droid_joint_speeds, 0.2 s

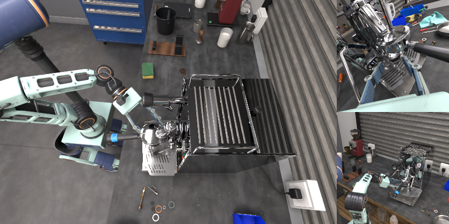R joints -44 -33 -14 140 -74 65 -75, 399 -80 145, 71 -52 -48, -64 -76 -12, 67. Torso joints 156. Camera 462 -313 779, -1 45 -89, 100 8 3

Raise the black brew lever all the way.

[-0.19, -0.52, 0.03, -0.37, 0.79, 0.16, -0.65, 0.51, 0.000]
